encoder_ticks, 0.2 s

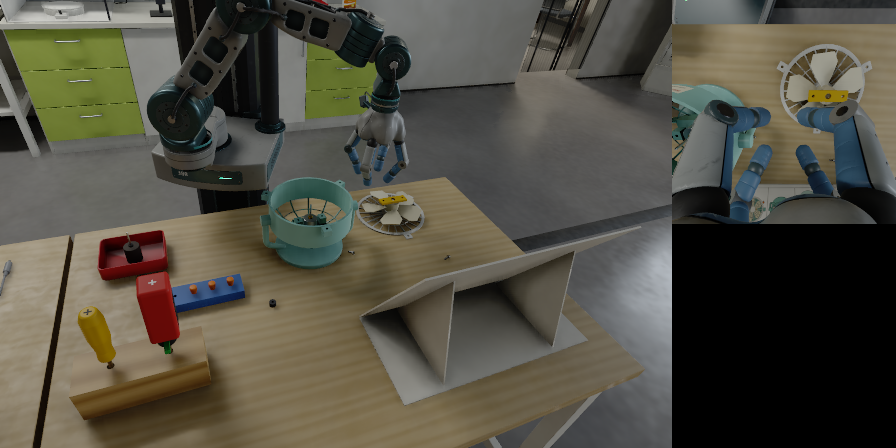R joints -11 -81 28 85 0 68 23, 204 462 157, 0 -1 -100, 34 94 -1, 51, tips 0 -35 157, 34 0 157, 0 35 157, -35 0 158. Torso joints 568. Base. Camera 1036 395 654, -78 -1 -62, -7 99 8
1919,1126,2361,3016,2044,2818,2305,51,0,-35,157,34,0,157,0,35,157,-35,0,158,568,0,0,2048

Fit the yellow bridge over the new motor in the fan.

1858,1153,2427,2971,2045,2792,2340,50,0,-34,158,34,0,157,0,34,158,-35,0,158,568,0,0,2048
